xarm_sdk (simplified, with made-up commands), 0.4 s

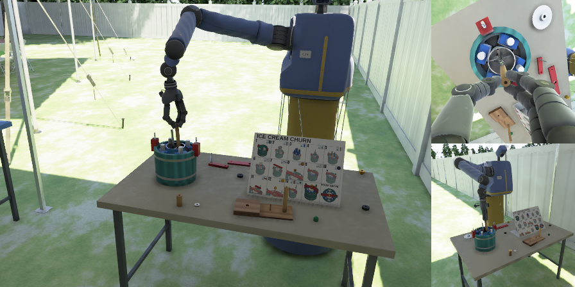R 833 -565 298, -7 8 -99, -91 40 10, 4, tips 0 -13 176, 15 14 178, -15 13 178. Base. Camera 2351 190 822, -88 -32 -35, -34 94 1
arm.set_servo_cartesian([833.0, -565.0, 297.8, 174.4, 2.7, -113.8])
arm.set_gripper_position(22)
arm.move_thumb(0.0, -13.3, 176.3)
arm.move_index(15.2, 13.7, 177.5)
arm.move_middle(-15.2, 12.5, 177.5)
base.move(0.0, 0.0, 0.0)

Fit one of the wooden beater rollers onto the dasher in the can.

arm.set_servo_cartesian([832.4, -564.2, 281.2, 174.6, 2.7, -113.8])
arm.set_gripper_position(0)
arm.move_thumb(0.0, -3.6, 172.4)
arm.move_index(15.2, 4.9, 173.8)
arm.move_middle(-15.2, 6.3, 174.9)
